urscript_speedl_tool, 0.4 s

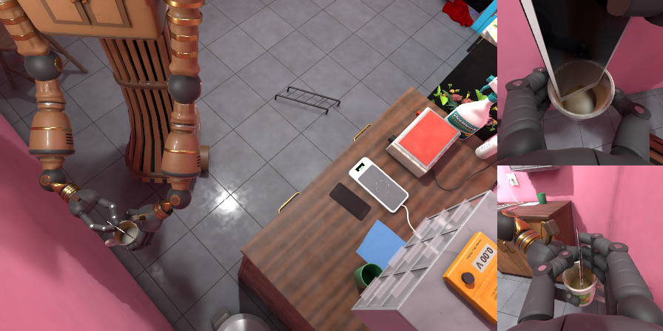R -347 1047 238, 82 13 -56, -56 -3 -83, 0, tips 0 -9 145, 23 7 147, 0 7 146, -23 6 146. L -333 1153 228, -77 48 -42, -48 0 88, 70, tips 0 45 145, 23 -38 146, 0 -42 146, -23 -42 147. Camera 1873, 6 92 39, 100 -6 0

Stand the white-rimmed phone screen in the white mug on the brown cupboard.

speedl(in_tool([-0.058, 0.011, 0.008, 0.02, -0.01, 0.10]), a=5) # right
rq_move(255) # right
set_thumb([0.000, 0.000, 0.000]) # right
set_index([0.000, 0.000, 0.000]) # right
set_middle([0.000, 0.000, 0.000]) # right
set_ring([0.000, 0.000, 0.000]) # right
speedl(in_tool([0.000, 0.000, 0.000, 0.00, 0.00, 0.00]), a=5) # left
rq_move(144) # left
set_thumb([0.000, 0.000, 0.000]) # left
set_index([0.000, 0.000, 0.000]) # left
set_middle([0.000, 0.000, 0.000]) # left
set_ring([0.000, 0.000, 0.000]) # left
